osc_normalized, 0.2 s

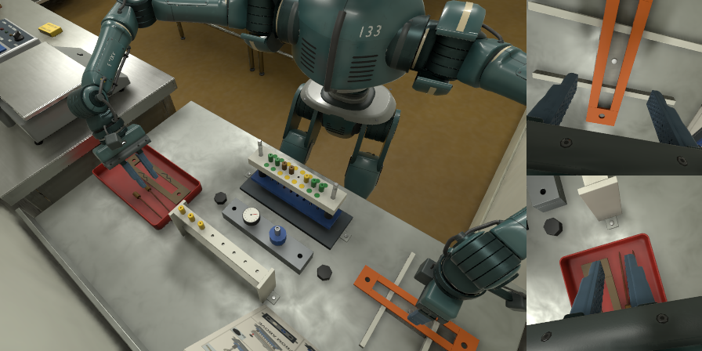R 512 -312 141, 12 46 -88, 97 -25 0, 24. L 479 340 101, 0 -1 -100, 98 -19 1, 79. Base. Camera 741 172 730, -49 -32 -81, -47 88 -6

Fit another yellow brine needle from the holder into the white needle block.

[0.056, 0.238, 0.100, -0.137, 0.036, 0.012, 0.56, 0.000, 0.000, 0.000, 0.000, 0.000, 0.000, -0.43, 0.000, 0.000, 0.000]
